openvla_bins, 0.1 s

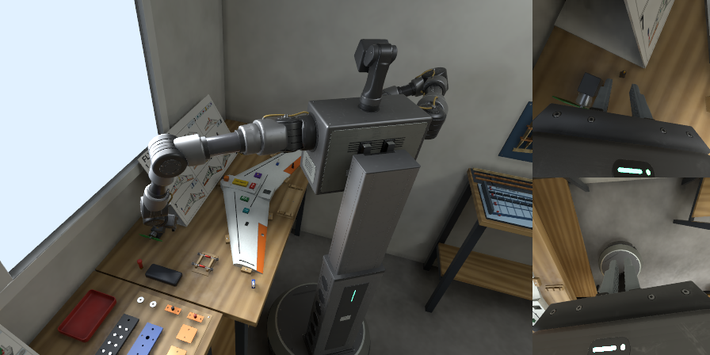R 502 -120 1704, -4 78 62, 99 12 -8, 12. L -402 199 1409, 0 34 94, 99 10 -4, 32. Base. Camera 1116, 4 -78 -62

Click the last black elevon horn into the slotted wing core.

128 128 128 128 128 128 27 128 130 134 129 129 127 74 128 128 128
